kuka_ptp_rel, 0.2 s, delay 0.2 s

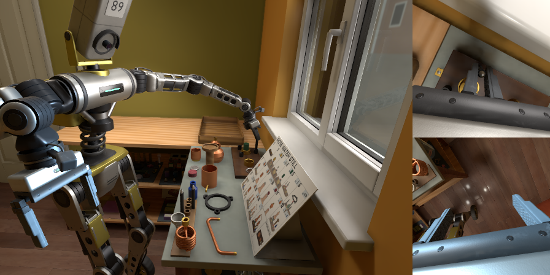R joints 134 101 -123 128 -95 93 -152, 322 -402 262, 20 0 -98, 0 -100 0, 110. L joints 82 56 -110 44 97 -44 23, 560 590 118, 37 22 -90, 53 -85 0, 13. Torso joints 466. Base. Camera 695 -657 579, -31 88 -36, 94 34 2

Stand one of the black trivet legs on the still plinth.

R: PTP_REL {A1 0.02, A2 -0.26, A3 -0.03, A4 0.00, A5 0.09, A6 -0.02, A7 0.21}
L: PTP_REL {A1 -1.84, A2 -1.28, A3 0.97, A4 -2.59, A5 1.30, A6 0.57, A7 -1.74}
L: GRIP(0.4)
